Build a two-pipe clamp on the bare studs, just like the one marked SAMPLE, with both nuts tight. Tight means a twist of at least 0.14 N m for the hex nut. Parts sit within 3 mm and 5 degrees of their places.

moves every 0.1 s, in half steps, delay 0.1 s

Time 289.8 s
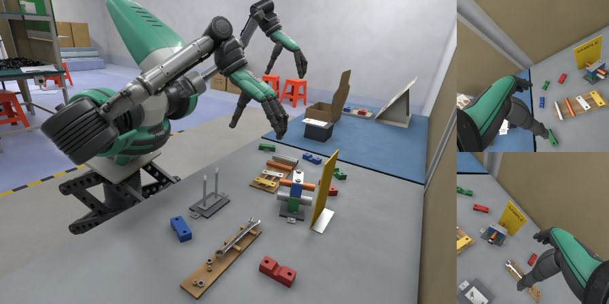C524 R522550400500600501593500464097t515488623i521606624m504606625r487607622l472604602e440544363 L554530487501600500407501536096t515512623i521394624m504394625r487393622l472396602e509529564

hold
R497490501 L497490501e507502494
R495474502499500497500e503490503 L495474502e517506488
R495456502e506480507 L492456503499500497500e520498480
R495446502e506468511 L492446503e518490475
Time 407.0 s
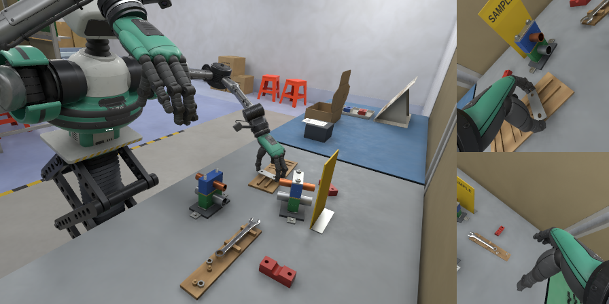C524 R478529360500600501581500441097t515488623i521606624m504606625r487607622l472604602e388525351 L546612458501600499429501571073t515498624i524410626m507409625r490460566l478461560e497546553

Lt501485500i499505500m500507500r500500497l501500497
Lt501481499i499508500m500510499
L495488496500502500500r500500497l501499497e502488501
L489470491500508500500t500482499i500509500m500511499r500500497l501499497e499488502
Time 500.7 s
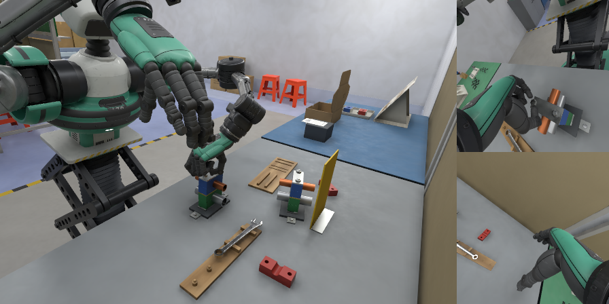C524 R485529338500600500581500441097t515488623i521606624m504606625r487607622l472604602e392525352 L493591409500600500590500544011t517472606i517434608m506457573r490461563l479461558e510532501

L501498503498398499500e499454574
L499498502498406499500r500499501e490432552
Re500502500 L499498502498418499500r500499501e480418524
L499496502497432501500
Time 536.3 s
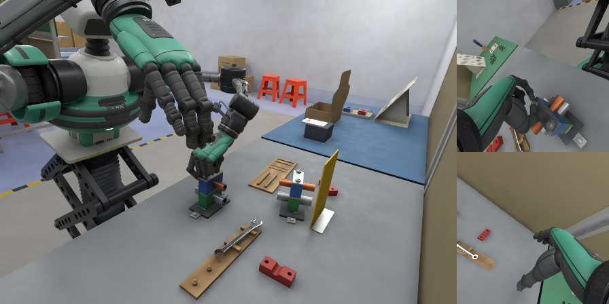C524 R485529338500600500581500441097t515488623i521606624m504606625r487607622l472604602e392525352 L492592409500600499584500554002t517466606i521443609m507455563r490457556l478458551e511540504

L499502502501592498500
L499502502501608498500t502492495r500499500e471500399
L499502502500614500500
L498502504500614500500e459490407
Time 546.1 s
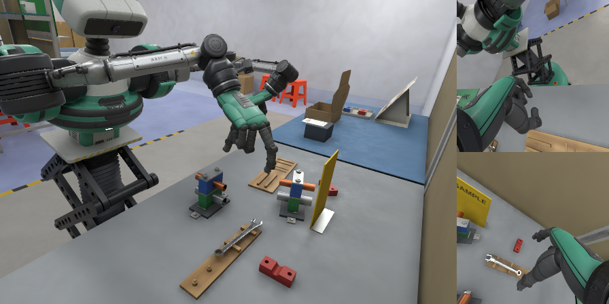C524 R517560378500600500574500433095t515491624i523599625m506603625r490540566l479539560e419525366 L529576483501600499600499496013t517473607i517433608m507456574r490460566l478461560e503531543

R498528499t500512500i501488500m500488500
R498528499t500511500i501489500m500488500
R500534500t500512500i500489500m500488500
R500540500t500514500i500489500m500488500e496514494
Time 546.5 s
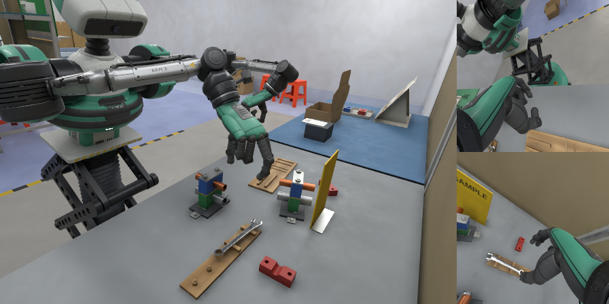C524 R517565379500600500574500433067t515505624i524585626m506589625r490540566l479539560e418527365 L529576483501600499600499496013t517473607i517433608m507456574r490460566l478461560e503531543

R500544500t500512500i500488500m500488500e496514494
R500546500t500510500i500488500m500488500e495514496
R500544500t500509500i500494500m500489500
R497546501t500508500i500496500m500495500
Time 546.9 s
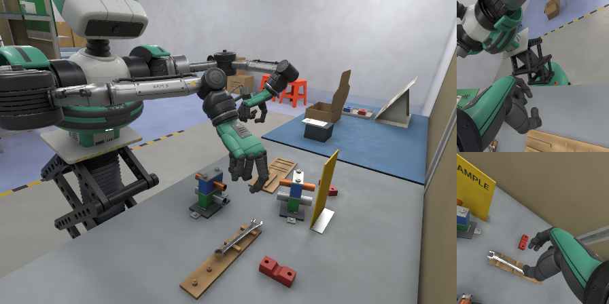C524 R517575378500600500574500433037t515520624i524570626m506573625r490540566l479539560e418530364 L529576483501600499600499496013t517473607i517433608m507456574r490460566l478461560e503531543

R499550502t500503500m500496500
R500548500499500497500t500499500m500499500
R500548500t500507499i499495499m500495499r500501499l500500499
R498546499t500502500i500499500m501499500r500501500
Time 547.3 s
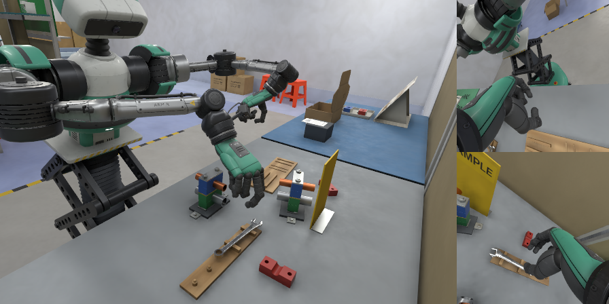C524 R517586378500600500574499433029t515524624i524567626m506568625r490540566l479539560e418535363 L529576483501600499600499496013t517473607i517433608m507456574r490460566l478461560e503531543

R500546500i500501500
R500544500
R500544500m500501500e502514501
R500540500e502512501
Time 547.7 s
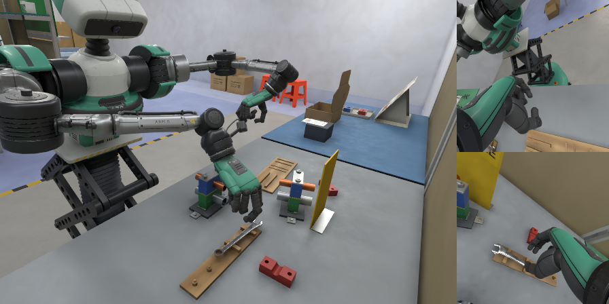C524 R517597378501600500574499433026t515526624i524567625m507567625r490541566l478539559e418541364 L529576483501600499600499496013t517473607i517433608m507456574r490460566l478461560e503531543

R500532500500498500500e502512501
R500526500
R498524499
R499522502
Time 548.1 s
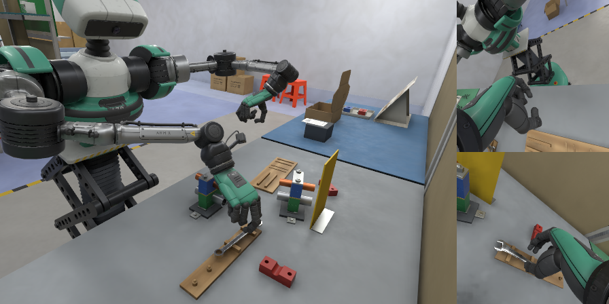C524 R517604378500600500574499433027t515526624i524567625m507567625r490541566l478539559e418544364 L529576483501600499600499496013t517473607i517433608m507456574r490460566l478461560e503532543

R499512502
R500504500
hold
hold
R499512502500502500500
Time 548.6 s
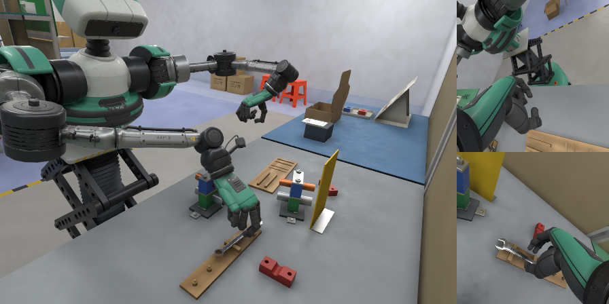C524 R517606378501600500574499433027t515526624i524567625m507567625r490541566l478539559e419545364 L529576483501600499600499496013t517473607i517433608m507456574r490460566l478461560e503532543

R499526502
R500528500
R501522498
R500514500
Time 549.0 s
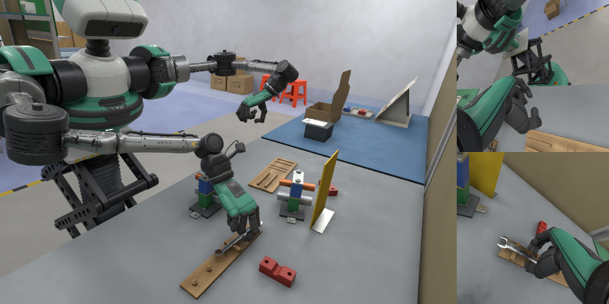C524 R517610378500600500574500433027t515526624i524567625m507567625r490541566l478539559e419547365 L529576483501600499600499496013t517473607i517433608m507456574r490460566l478461560e503532543

hold
hold
hold
Rt500505500i500495500m500495500
hold
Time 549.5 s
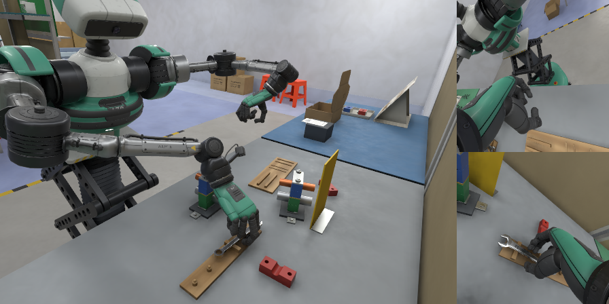C524 R517612378501600500574499433025t515527624i524566626m507566625r490541566l478539559e419548365 L529576483501600499600499496013t517473607i517433608m507456574r490460566l478461560e503532543

Rt500505500i500494500m500495500
Rt500505500i500494500m500495500
Rt500504500i500494500m500495500
Rt500505500i500494500m500495500
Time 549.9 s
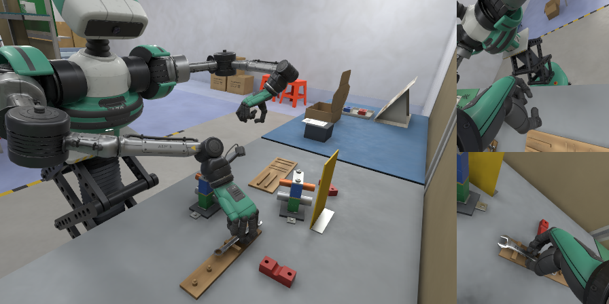C524 R517612378501600500574499433012t515533625i524559626m507560626r490541566l478539559e419548365 L529576483501600499600499496013t517473607i517433608m507456574r490460566l478461560e503532543

Rt500501500i500498500m500499500
Rt501510497i499495498m499496498r500500499
Rt502519493i498491496m499493496r500500497l501500498
Rt502524490i497488495m499490495
Rr500500497l501501497
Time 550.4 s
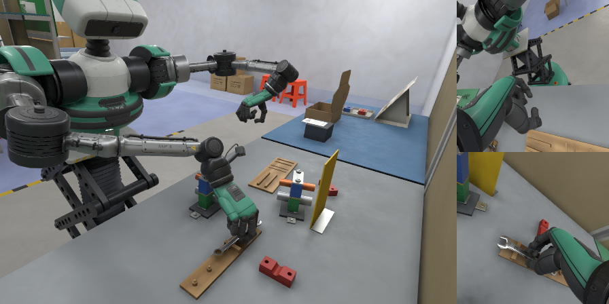C524 R517612378501600500574499433009t515535624i524558626m506558625r490541564l479539558e419548365 L529576483501600499600499496013t517473607i517433608m507456574r490460566l478461560e503532543

Rt502522491r500500497
R500492500t503521492m500490495r500500497l500500498
R500484500t502516494i499490496r500500497l500500498
R500470500t503517493i499490496r500500497l500500498
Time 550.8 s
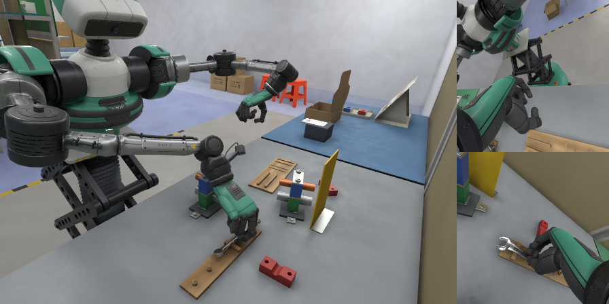C524 R517610378501600500574499433000t515541622i523554625m506555624r490540561l479540555e419547365 L529576483501600499600499496013t517473607i517433608m507456574r490460566l478461560e503532543

R498466499t502510496i499494498m499495498l500501498e499480497
R498472499t502511496r500501498l500501498e499482497
R500486500t500492504i501502502m500503503r500500507l500499506
Rt500496503i501499501m501500502
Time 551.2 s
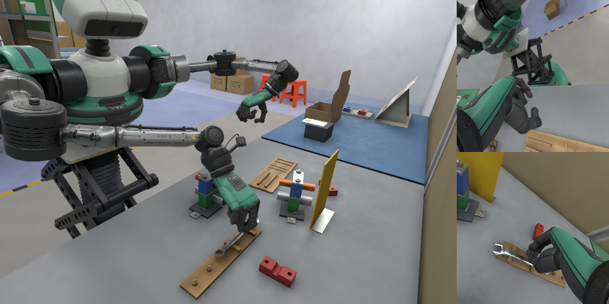C524 R517604378501600500574499433000t515545621i523553624m506552623r490541558l479540553e419544364 L529576483501600499600499496013t517473607i517433608m507456574r490460566l478461560e503532543

Rt500498503i500497501m501498502
Rt500501500i500499500m501500500
Rt500499499i500501499m500502499
Rt500493500i501509501m500507500
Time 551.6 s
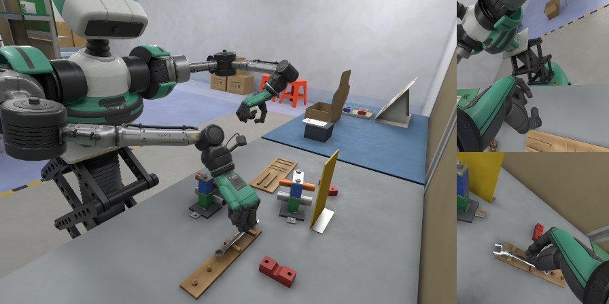C524 R517604378501600500574499433000t515541625i524552626m507552625r490540566l479539559e419544364 L529576483501600499600499496013t517473607i517433608m507456574r490460566l478461560e503532543

Rt500487500i501513500m500512501
Rt500487501i500513500m500512501
Ri499508499
Rt500496500
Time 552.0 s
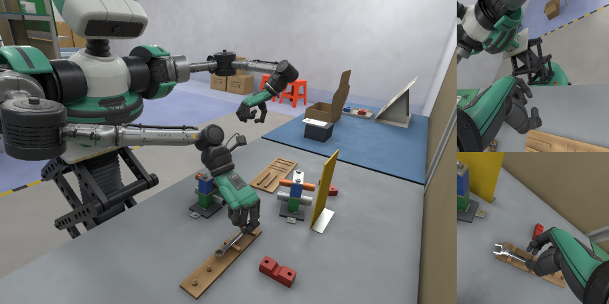C524 R517604378501600500574499433019t515530624i524563626m507564625r490540566l479539559e419544364 L529576483501600499600499496013t517473607i517433608m507456574r490460566l478461560e503532543

hold
hold
hold
hold
R497502501498498499500
